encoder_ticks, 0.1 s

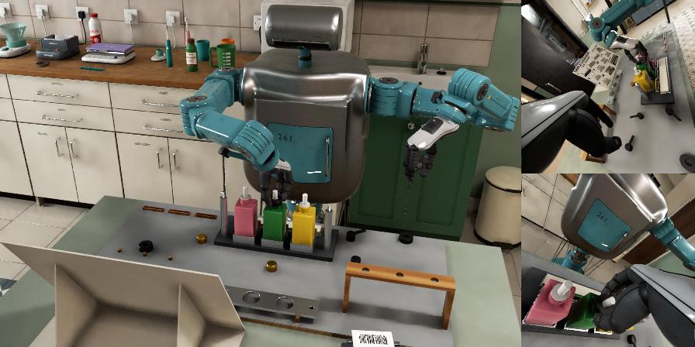R joints 103 2 -83 53 123 -104 -98, 487 0 156, 2 0 -100, -91 41 -2, 32, tips 15 23 124, 24 70 125, 6 71 125. L joints 100 76 -60 107 106 -81 -10, 465 330 254, 0 0 -100, -71 71 0, 11, tips 15 -28 124, 15 -65 126, 6 -43 74. Torso joints 244. Base. Camera 1622 247 834, -86 -21 -46, -24 97 0
3220,2076,1106,2652,3453,861,933,32,15,23,124,24,70,125,6,71,125,3181,2912,1367,3271,3256,1122,1934,11,15,-28,124,15,-65,126,6,-43,74,244,0,0,2048

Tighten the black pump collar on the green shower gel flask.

3218,2189,1100,2822,3460,1044,1193,29,16,28,123,23,70,125,6,69,125,3183,2911,1368,3271,3256,1120,1935,10,15,-29,124,15,-65,126,6,-44,74,243,0,0,2048
